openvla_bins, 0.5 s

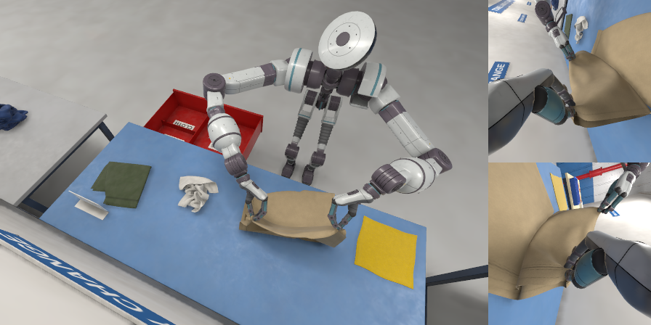R 45 242 1083, -16 97 20, 94 21 -27, 0, tips 22 52 151, 31 71 154, 6 70 154. L 379 248 935, -15 97 21, 97 18 -14, 0, tips 24 -54 151, 31 -70 155, 6 -62 151. Base. Camera 2011, -2 -54 -84

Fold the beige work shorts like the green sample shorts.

121 150 110 102 124 132 0 128 128 128 128 128 128 128 128 128 122 147 114 101 123 132 0 128 128 128 128 128 128 128 128 128 128 128 128
